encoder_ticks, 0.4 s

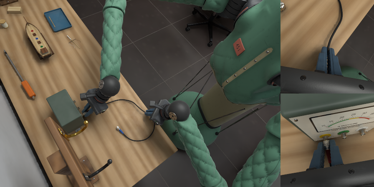R joints 84 31 -103 105 -137 62 67, 837 0 39, 59 15 -79, 36 -93 9, 14. L joints 26 39 -46 139 -143 89 25, 545 66 37, 39 -36 -85, -68 -73 0, 4. Torso joints 621. Camera 764 327 897, -22 -39 -90, -96 26 12
3006,2401,881,3241,493,2752,2808,14,2343,2489,1523,3629,426,3059,2333,4,621

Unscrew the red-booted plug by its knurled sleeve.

3079,2245,721,3206,367,3075,2753,0,2342,2489,1523,3630,426,3059,2333,0,622
